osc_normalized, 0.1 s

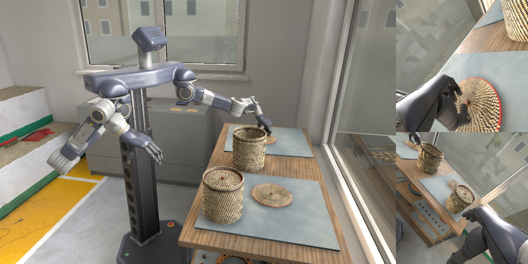R 360 -278 262, 2 2 -100, 71 70 3, 96, tips 15 -12 123, 21 106 124, 4 106 125, -13 107 122, -28 104 102. L 320 689 38, 6 -1 -100, -100 0 -6, 10, tips 18 -29 106, 18 -65 108, 6 -43 74, -10 -40 66, -21 -39 60. Base. Camera 1123 -783 752, -64 67 -39, 73 69 -1

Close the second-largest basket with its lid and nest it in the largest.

[0.000, 0.000, 0.000, 0.000, 0.000, 0.000, -1.00, 0.000, 0.000, 0.000, 0.000, 0.000, 0.000, 0.000, 0.000, 0.000, 0.000, 0.000, 0.000, 0.000, 0.000, 0.000, 0.000, -0.003, -0.039, 0.000, 0.000, 0.000, 0.88, 0.000, 0.000, 0.000, 0.006, 0.027, 0.001, 0.000, 0.000, 0.000, 0.000, 0.000, 0.000, 0.000, 0.000, 0.000, 0.000, 0.000, 0.000]
